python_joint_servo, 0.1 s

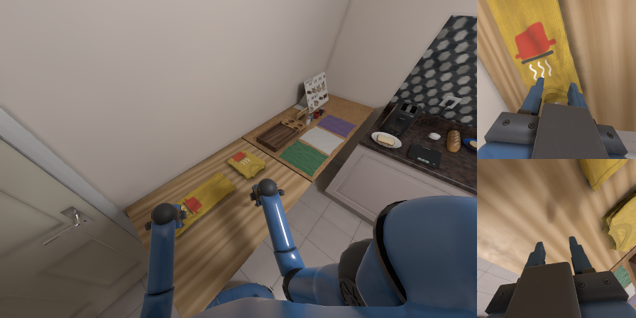R joints 1 0 116 0 -95 -90, 493 -216 85, 34 0 -94, 94 0 34, 46. L joints -9 -1 116 -3 -95 -82, 485 166 83, 34 -1 -94, -94 1 -34, 46. Torso joints 787. Base. Camera 107 -16 819, 67 -18 -72, -26 -97 0
right.servo_j([0.009, -0.008, 2.016, 0.002, -1.662, -1.576])
right.gripper.move(0.046)
left.servo_j([-0.156, -0.018, 2.027, -0.050, -1.665, -1.435])
left.gripper.move(0.046)
torso.move(0.787)
base.move(0.000, 0.000, 0.000)

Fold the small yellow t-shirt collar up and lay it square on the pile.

right.servo_j([0.017, -0.006, 2.011, 0.006, -1.660, -1.582])
left.servo_j([-0.163, -0.015, 2.023, -0.055, -1.666, -1.429])
base.move(0.000, 0.008, -0.018)
